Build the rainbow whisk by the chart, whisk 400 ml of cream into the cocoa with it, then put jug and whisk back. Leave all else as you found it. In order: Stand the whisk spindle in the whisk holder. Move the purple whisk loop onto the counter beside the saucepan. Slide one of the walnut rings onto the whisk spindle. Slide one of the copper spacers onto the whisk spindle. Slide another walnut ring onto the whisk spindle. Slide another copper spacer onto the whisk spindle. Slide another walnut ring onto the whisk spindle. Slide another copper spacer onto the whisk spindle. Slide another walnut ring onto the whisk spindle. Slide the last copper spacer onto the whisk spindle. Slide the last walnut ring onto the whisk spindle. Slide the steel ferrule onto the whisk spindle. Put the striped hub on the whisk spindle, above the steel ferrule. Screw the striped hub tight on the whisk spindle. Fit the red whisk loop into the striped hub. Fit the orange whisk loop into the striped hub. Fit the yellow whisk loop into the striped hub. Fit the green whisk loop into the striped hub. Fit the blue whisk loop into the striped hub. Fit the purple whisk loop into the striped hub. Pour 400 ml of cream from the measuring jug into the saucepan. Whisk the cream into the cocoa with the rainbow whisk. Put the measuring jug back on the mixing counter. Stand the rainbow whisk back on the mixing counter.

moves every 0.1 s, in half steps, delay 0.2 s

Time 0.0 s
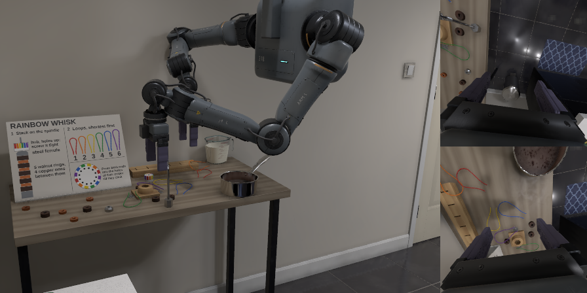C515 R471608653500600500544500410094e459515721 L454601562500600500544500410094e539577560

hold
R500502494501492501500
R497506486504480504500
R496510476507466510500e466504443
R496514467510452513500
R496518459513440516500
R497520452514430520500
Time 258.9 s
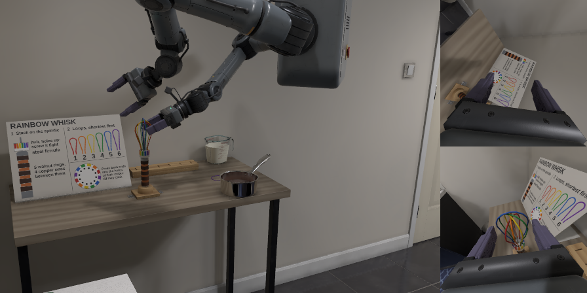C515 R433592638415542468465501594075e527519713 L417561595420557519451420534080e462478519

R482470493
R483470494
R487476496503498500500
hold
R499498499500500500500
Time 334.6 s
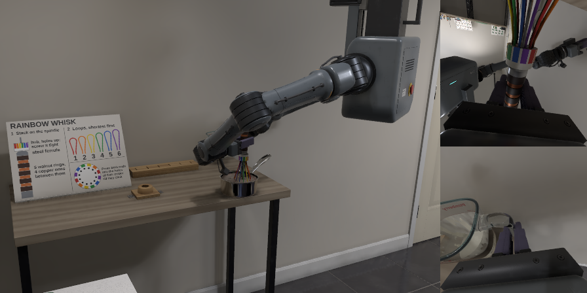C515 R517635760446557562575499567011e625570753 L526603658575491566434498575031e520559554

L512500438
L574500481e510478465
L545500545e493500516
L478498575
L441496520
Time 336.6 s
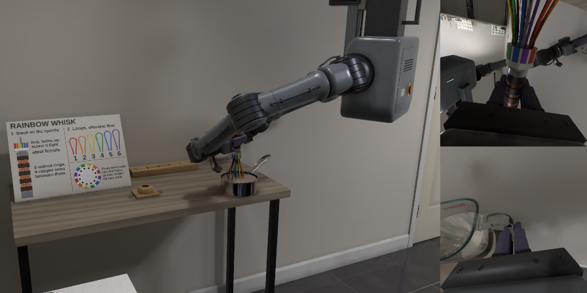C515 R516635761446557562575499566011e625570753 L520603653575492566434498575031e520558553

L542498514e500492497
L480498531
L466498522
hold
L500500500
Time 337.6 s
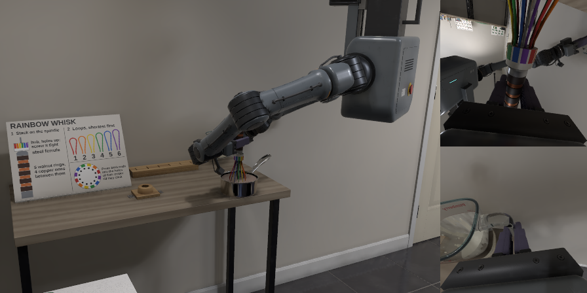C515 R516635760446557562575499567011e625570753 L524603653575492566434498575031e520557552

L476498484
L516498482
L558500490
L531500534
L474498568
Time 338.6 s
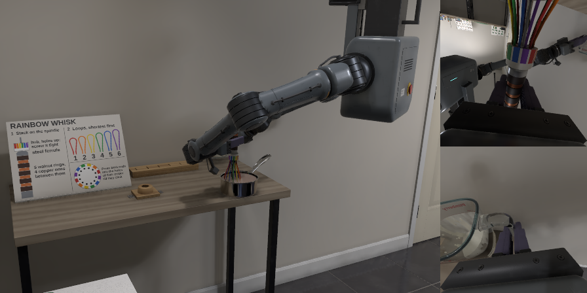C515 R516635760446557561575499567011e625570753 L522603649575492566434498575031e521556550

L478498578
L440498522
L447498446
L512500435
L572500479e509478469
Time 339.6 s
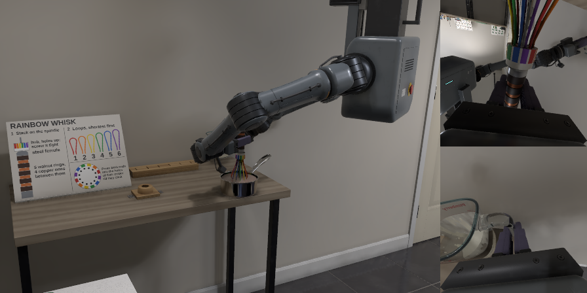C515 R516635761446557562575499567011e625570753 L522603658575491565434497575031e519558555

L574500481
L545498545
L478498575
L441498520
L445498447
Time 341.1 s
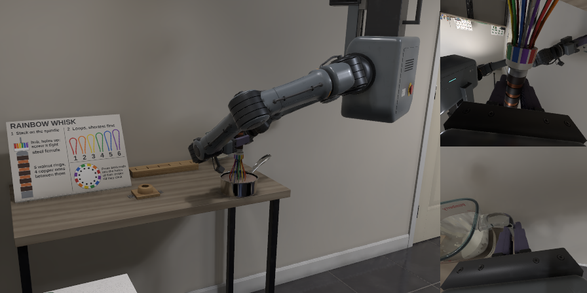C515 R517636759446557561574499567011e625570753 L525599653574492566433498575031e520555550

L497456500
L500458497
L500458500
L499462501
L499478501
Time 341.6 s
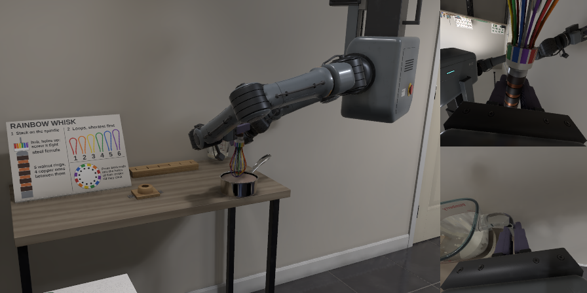C515 R517635760446557561575499567011e625570753 L525587653575492566434498575031e521550546

hold
hold
hold
hold
hold
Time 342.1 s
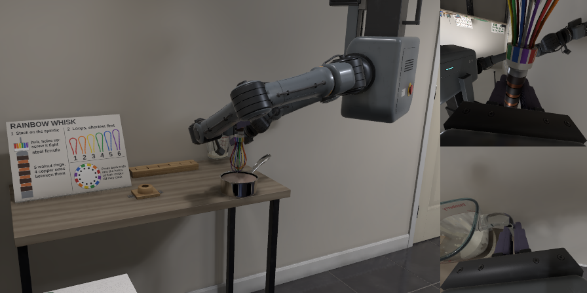C515 R517635760446557562575499567011e625570753 L525584653575492566434498575031e521549545

L500500500
hold
hold
R497510500
R496522501500500503500
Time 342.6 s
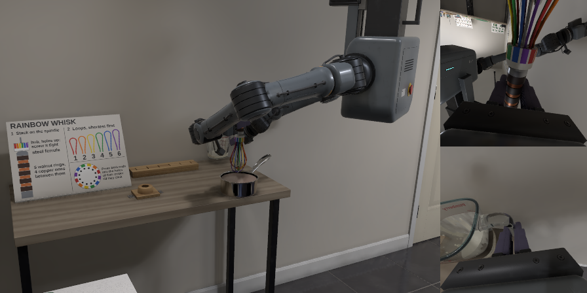C515 R517635760446557562575499567011e625570753 L525585653575492566434498575031e521549545

R497522500
R499516501
R499514501
R500512500
hold
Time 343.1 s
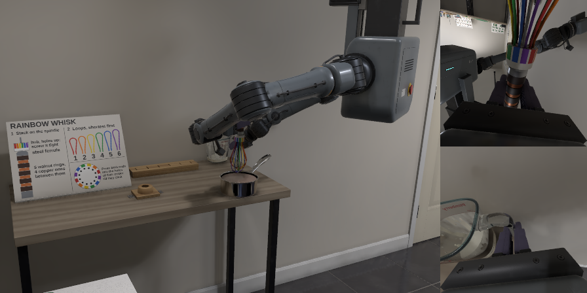C515 R516641761446557562575499566011e623571752 L525585653575492566434498575031e521549545

R499500499
hold
hold
R499500501500500500526
hold
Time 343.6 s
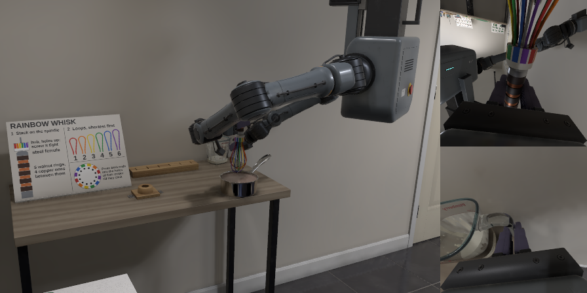C515 R516642760445557562575499567011e623571752 L525585653575492566434498575031e521549545

hold
hold
hold
R500502500500500500500
hold
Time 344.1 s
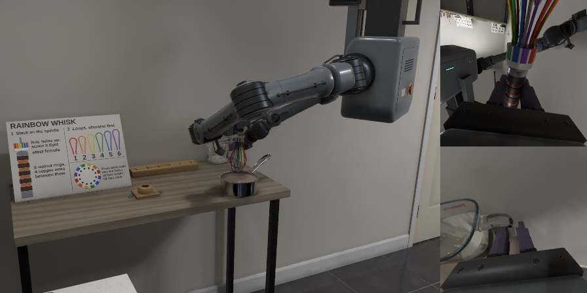C515 R516642761445556562575499567036e623571752 L525585653575492566434498575031e521549545

hold
R501496496
R516484482
R530470468
R536462462
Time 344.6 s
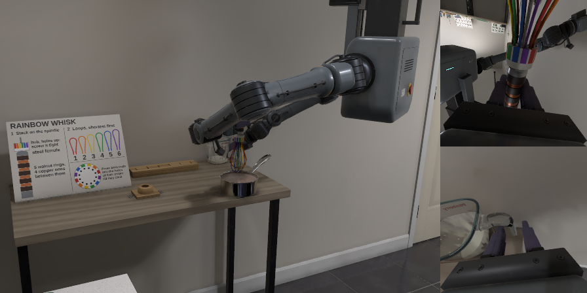C515 R517641759445556562574499567037e624571752 L525585653575492566434498575031e521549545

R533456462500500500524
R527438468
R523422475
R518426482
R511444489
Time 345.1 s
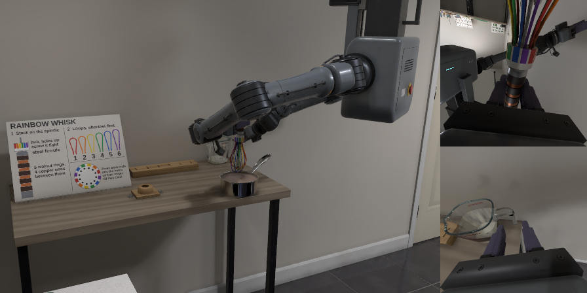C515 R526625749445556562574499567037e632573756 L525585653575492566434498575031e521549545

R506470494
hold
hold
hold
hold
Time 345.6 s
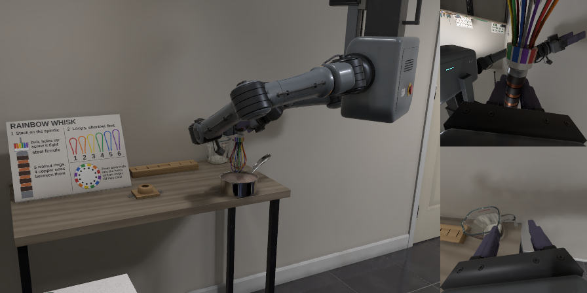C515 R528618747445556562574499567061e635576755 L525585653575492566434498575031e521549545

hold
hold
hold
hold
hold
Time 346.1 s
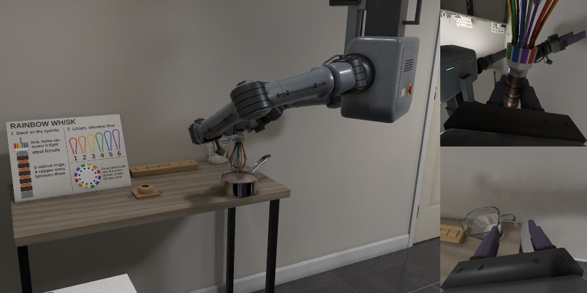C515 R528618747445556562574499567061e635576755 L525585653575492566434498575031e521549545

L497464503503498503500
L493436507508492509500
R500500500 L482458513520482520500
L472496522531474531500
L463518528537466543500
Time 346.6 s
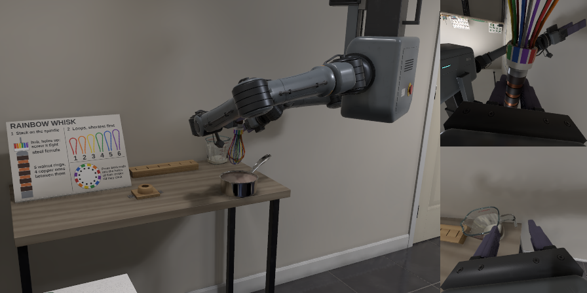C515 R528618747445556562574499567061e635576755 L523576655571492570429486569031e522546542

L455524531539458551500
L448526524538456555500e501502499
L443526520534454557500
L441524517529454558500
L439526510524452561500
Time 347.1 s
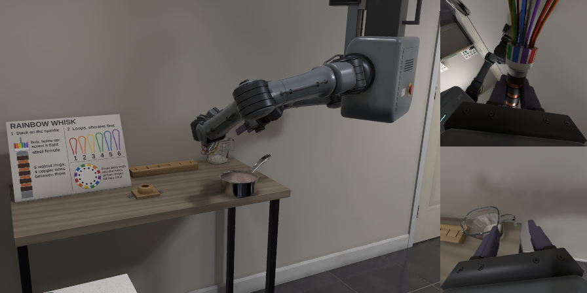C515 R528618747445556562574499567061e635576755 L510582662544492589431433527031e523548542

L435526503518452564500
L432528494514452565500
L431528487507452567500
L431530481500452565500
L429530474494452565500
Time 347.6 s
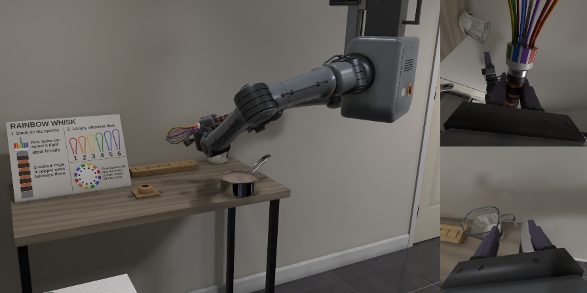C515 R528618747445556562574499567061e635576755 L492590662506492599481402493031e524550540

L431530467488452565500e503502497
L431532459481452564500e501500499
L432532452477452562500
L435534443471454559500
L438534435466454556500
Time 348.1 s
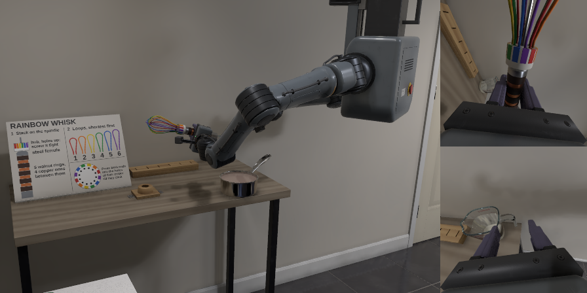C515 R528618747445556562574499567061e635576755 L473598653465495594542410511031e525551539

L442536428459454555500
L445536422453454549500
L451536416449456545500
L458536412445460541500e504500493
L465534414446464534500e503498494
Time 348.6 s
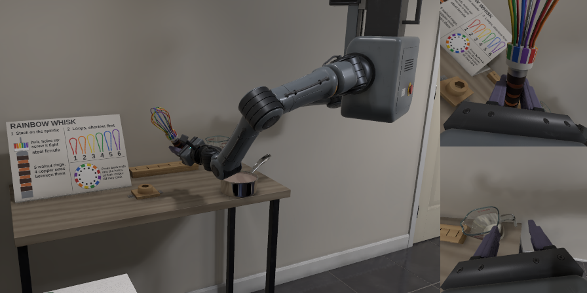C515 R528618747445556562574499567061e635576755 L457608632430502571563454563031e528553536

L472530423453468527500
L481538438462474518500
L487546456470482513500
L492550477484490507500
L497548494
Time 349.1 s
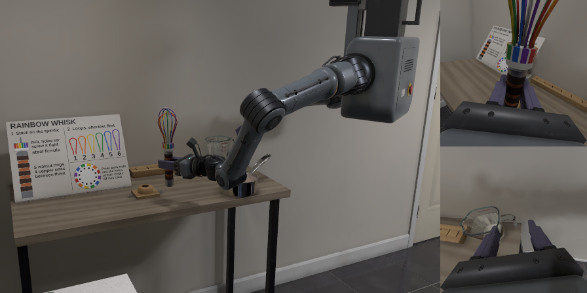C515 R528618747445556562574499567061e635577755 L450618614412508548548500588031e528555536

L500530500
L500510500
hold
hold
hold
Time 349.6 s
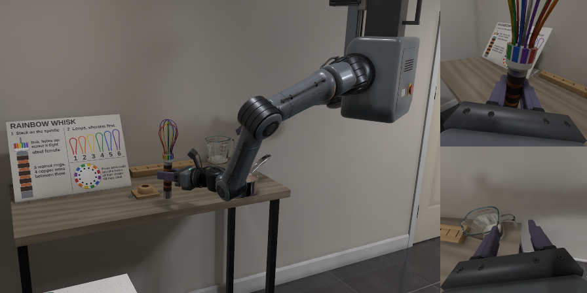C515 R528618747445556562574499567061e635577755 L450625613412508546546502589031e527559540

L501518499497498497500
L501536496496496496500
L503534497496496496500
L500522500
L499514499
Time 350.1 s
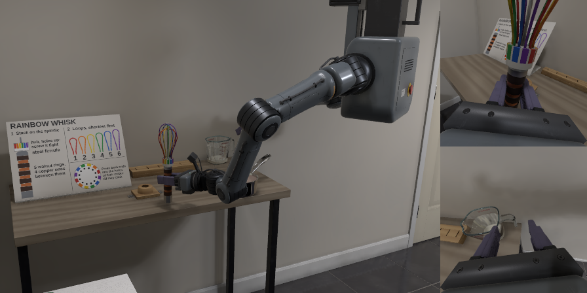C515 R528618747445556562574499567061e635577755 L451631612411512544545503589031e527562542

L500510500
L500506500
hold
hold
L500500500500500500526
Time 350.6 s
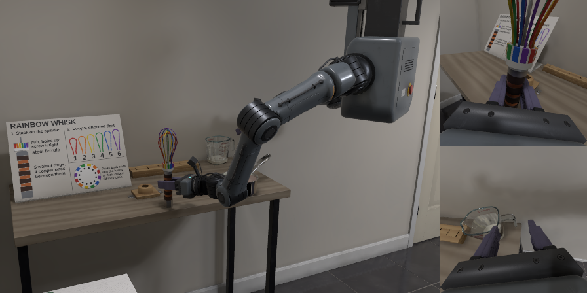C515 R528618747445556562574499567061e635577755 L450634612411512544544503590031e527563543

hold
hold
hold
hold
hold
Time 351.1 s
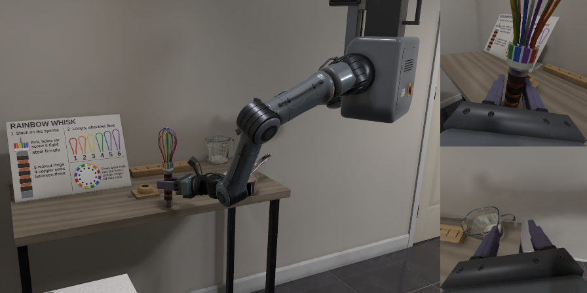C515 R528618747445556562574499567061e635577755 L450634612411512544544503590053e527563543

L504500499
L523500489e500496497
L544500479e507494484
L552496473e520498469
L554492472e523494463
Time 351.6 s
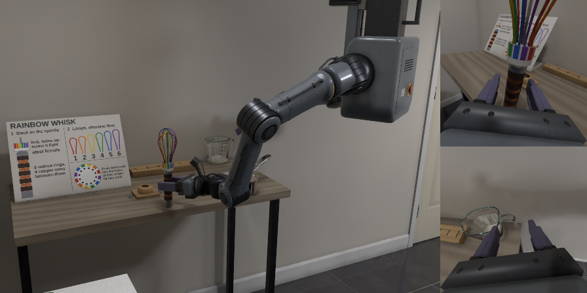C515 R528618748445556562574499567061e635576755 L455633610411512544544503590057e527562541

L557472472e523484461
L560456472e530472448
L548458475e529476455
L534470483
L516484493
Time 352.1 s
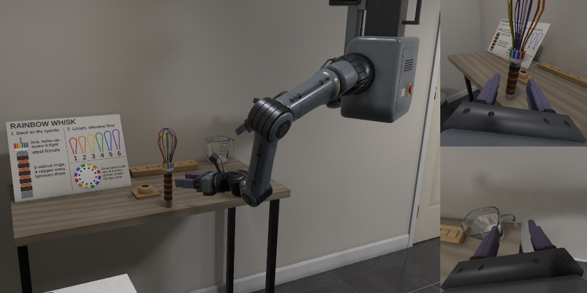C515 R528618747445556562574499567061e635576755 L471626602411513543544503590057e534558529

L504496499
hold
hold
L500500500
hold
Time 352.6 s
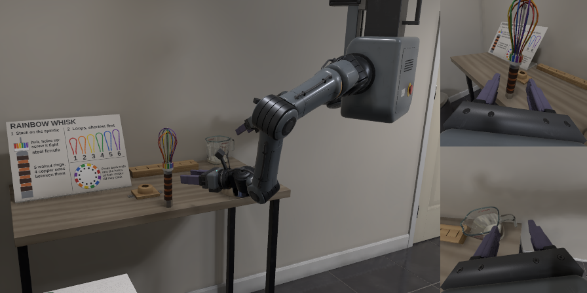C515 R528618747445556562574499567061e635577755 L473624601411512544544503590057e536556528

hold
hold
hold
hold
hold
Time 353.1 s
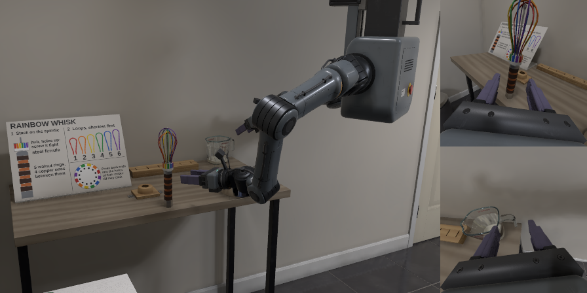C515 R528618747445556562574499567061e635577755 L473624601411512544544503590057e536556528

hold
hold
hold
hold
hold
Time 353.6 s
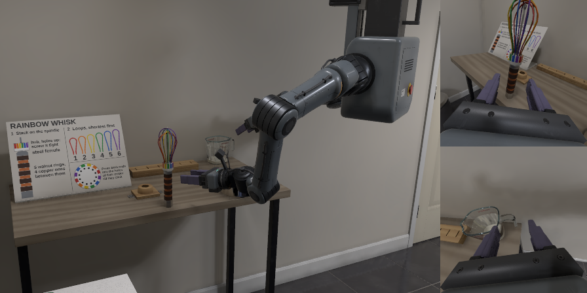C515 R528618747445556562574499567061e635577755 L473624601411512544544503590057e536556528

hold
hold
hold
hold
hold
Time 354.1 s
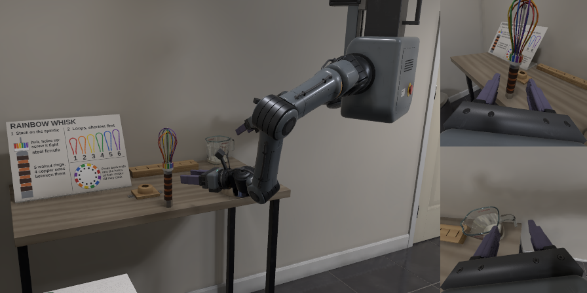C515 R528618747445556562574499567061e635577755 L473624601411512544544503590057e536556528

done
